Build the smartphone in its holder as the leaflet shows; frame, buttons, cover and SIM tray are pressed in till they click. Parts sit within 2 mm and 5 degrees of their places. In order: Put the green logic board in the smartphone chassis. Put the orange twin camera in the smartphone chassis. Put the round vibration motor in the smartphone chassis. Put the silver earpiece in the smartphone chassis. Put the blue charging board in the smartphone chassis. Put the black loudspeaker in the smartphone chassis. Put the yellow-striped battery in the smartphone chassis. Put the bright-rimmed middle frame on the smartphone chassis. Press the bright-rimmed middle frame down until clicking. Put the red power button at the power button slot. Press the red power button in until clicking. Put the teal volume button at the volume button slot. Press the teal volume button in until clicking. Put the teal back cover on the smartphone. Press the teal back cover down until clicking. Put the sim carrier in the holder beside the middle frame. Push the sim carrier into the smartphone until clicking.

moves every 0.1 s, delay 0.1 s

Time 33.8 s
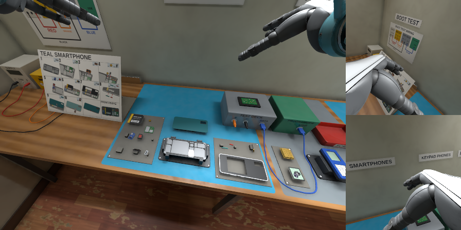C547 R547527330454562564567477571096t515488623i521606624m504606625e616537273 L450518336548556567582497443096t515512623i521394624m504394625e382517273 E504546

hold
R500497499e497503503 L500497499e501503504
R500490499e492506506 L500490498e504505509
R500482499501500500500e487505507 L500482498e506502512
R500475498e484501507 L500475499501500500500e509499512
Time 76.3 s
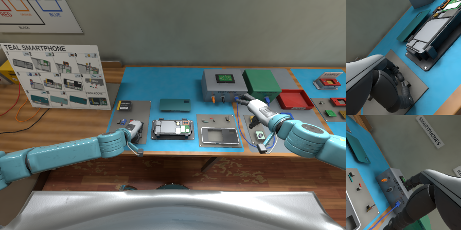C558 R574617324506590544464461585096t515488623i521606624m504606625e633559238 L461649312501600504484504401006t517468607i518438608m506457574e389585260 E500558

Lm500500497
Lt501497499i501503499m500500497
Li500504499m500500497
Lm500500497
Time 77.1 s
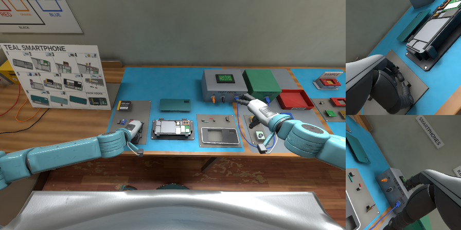C558 R574617324506590544464461585096t515488623i521606624m504606625e633559238 L461649312501600504484505401006t518468606i518438608m507457567e389585260 E500558

L502486501
L505482502500499500500
L518480505500498500500
L534480509500496500500e528512523
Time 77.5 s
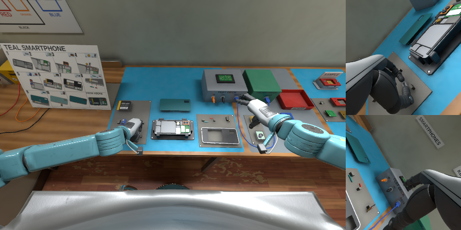C558 R574617324506590543464461585096t515488623i521606624m504606625e633559237 L462644312500600504484504401006t518468606i518438608m507456565e389584261 E500558

L547484511500495500500e543518528
L552490513500494500500e552520527
L554494513501494500500e557518524
L554497514501494500500e558513520
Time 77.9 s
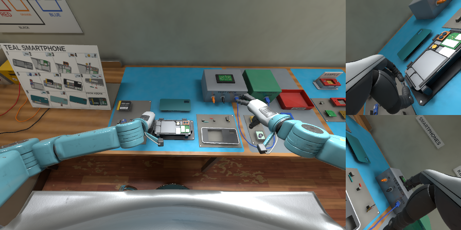C558 R574617324506590543464461585096t515488623i521606624m504606625e633559237 L477637316500600504490504401006t518468606i518438608m507456565e406591271 E500558

L554500513501494500500e559509516
L551503513501495500500e556506512
L539506509500496500500e543503506
L525508506500497499500e528501502
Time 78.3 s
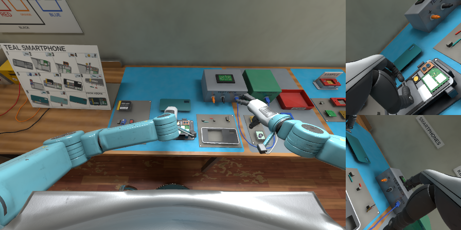C558 R574617324506590543464461585096t515488623i521606624m504606625e633559237 L502637323499600505500505400006t518468606i518438608m507456565e430595279 E500558

L513506503
L506503501
hold
L500501500
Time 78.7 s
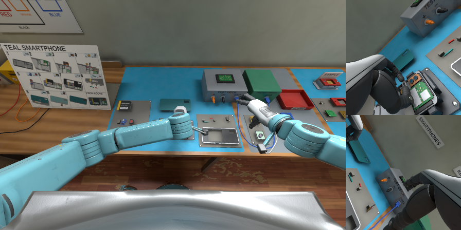C558 R574617324506590543464461585096t515488623i521606624m504606625e633559237 L509639325500600505502505400006t518468606i518438608m507456565e438596279 E500558

hold
hold
L500500500501501499500
L500500500502503498500t499498499i501504498
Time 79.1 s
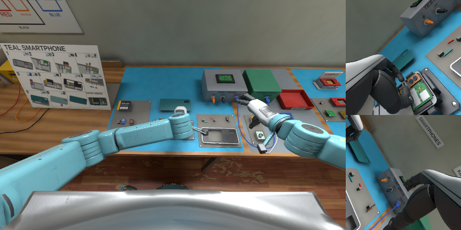C558 R574617324506590543464461585096t515488623i521606624m504606625e633559237 L509640325500600505502505400006t518468606i518438608m507456565e438596279 E500558

L500500500503503498500
L500499500503503498500
L500499500503503498500
L499500500503504497500
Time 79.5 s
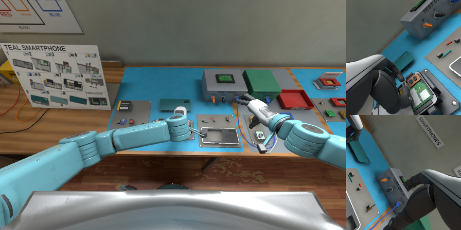C558 R574617324506590543464461585096t515488623i521606624m504606625e633559237 L510639325503600509498509400006t518468606i518438608m507456565e436596279 E500558

L499500500502504497500
L500500500502503498500
L501502500502502498500
L500504500t500499499
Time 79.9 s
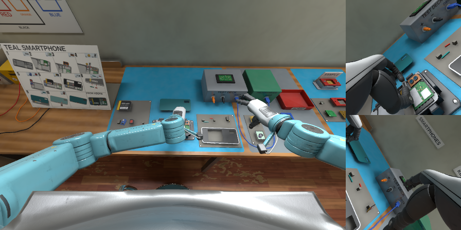C558 R574617324506590543464461585096t515488623i521606624m504606625e633559237 L510639325507599512494513401006t517468606i518438608m507456565e433596278 E500558

Li500501500
Lt500501500i500499500
Lt500502500
Lt500503501i500498500
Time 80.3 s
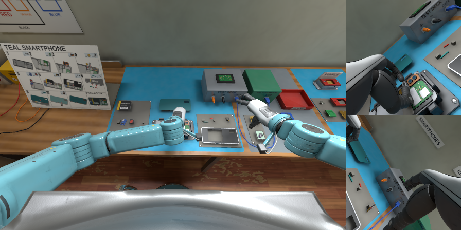C558 R574617324506590543464461585096t515488623i521606624m504606625e633559237 L510640325509599513493514401006t518468606i518438608m507456565e432597277 E500558

Lt500503501i500498500
hold
hold
hold
hold
